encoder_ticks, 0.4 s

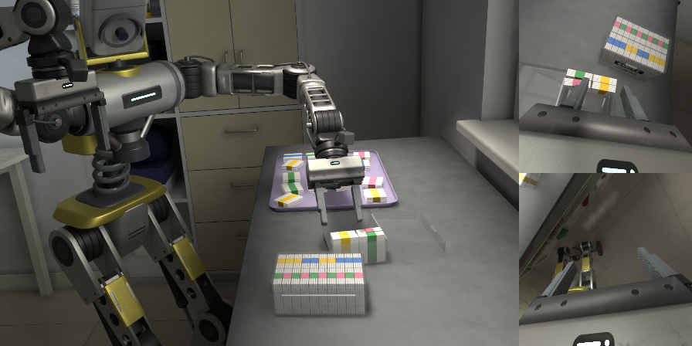R joints -6 113 33 114 -57 102 -144, 316 -342 308, 0 0 -100, 0 -100 0, 110. L joints 85 31 -96 83 -92 38 -1, 586 35 91, 41 -54 -74, -80 -60 0, 58. Torso joints 366. Base. Camera 1012 -797 518, -56 76 -33, 82 57 -8
1979,3337,2425,3345,1394,3214,407,110,3013,2406,951,2996,997,2478,2037,58,366,0,0,2048

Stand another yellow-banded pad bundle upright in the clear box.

1979,3337,2425,3345,1394,3214,407,110,3033,2459,969,3036,1026,2512,2164,58,366,0,0,2048
